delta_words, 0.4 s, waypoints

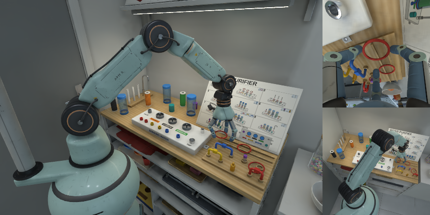R 267 534 681, 6 99 -15, 100 -7 -3, 71, tips 0 -42 147, 36 21 147, -40 23 146. Base. Camera 591, -3 48 88, 100 5 0

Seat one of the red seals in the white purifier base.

R left 44 up 18 away 35 tipaway 1 ccw 34 tipleft 5 close 1t500501500i499499500m500500500 B500500500
